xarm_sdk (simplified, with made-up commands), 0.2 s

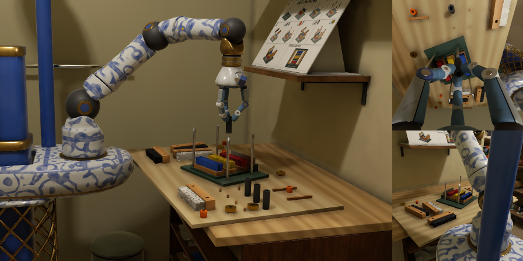R 478 -285 221, 0 0 -100, -88 48 0, 12, tips 0 -13 146, 13 7 146, -13 7 146. Base. Camera 25 -1562 445, 26 95 -20, 97 -26 3
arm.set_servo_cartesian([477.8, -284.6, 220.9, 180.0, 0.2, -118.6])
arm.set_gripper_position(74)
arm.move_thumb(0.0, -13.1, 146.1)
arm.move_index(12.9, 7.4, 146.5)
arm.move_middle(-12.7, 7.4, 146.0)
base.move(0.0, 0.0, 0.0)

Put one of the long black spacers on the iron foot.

arm.set_servo_cartesian([478.7, -285.6, 209.7, 179.8, 0.7, -118.1])
arm.set_gripper_position(0)
arm.move_thumb(0.0, -6.8, 143.0)
arm.move_index(4.6, 2.2, 142.1)
arm.move_middle(-4.6, 3.2, 141.9)
base.move(0.1, 0.0, 0.0)
